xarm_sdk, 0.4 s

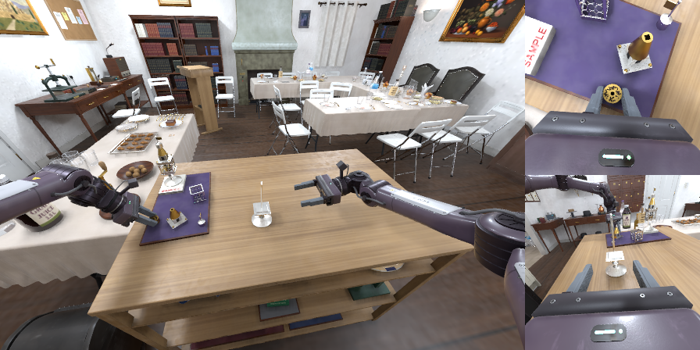R 600 -119 122, -15 97 -18, 99 15 -1, 74. L 551 426 29, 25 -44 -87, -87 -50 0, 33. Base. Camera 143 4 556, 80 2 -61, 3 -100 0
right.set_servo_cartesian([600.5, -118.8, 121.8, -177.7, -79.7, 96.4])
right.set_gripper_position(572)
left.set_servo_cartesian([550.9, 425.7, 29.3, 179.9, -30.1, -60.1])
left.set_gripper_position(253)
base.move(0.0, 0.0, 0.0)

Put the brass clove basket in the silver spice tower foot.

right.set_servo_cartesian([600.5, -118.8, 121.8, -177.6, -79.7, 96.4])
left.set_servo_cartesian([551.6, 425.7, 77.6, 179.8, -30.1, -60.1])
left.set_gripper_position(175)
base.move(-0.1, 0.1, 0.0)
